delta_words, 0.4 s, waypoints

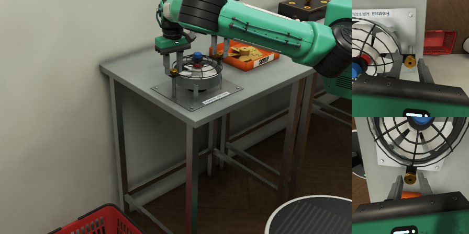R 158 678 1576, 0 100 0, -84 0 54, 34. L -11 679 1433, 1 100 0, -88 1 -48, 35. Base. Camera 789, 0 52 86, 100 0 0

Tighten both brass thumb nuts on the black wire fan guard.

R right 7 up 49 open 32 L left 2 up 49 near 8 tipaway 0 open 33 B500500500
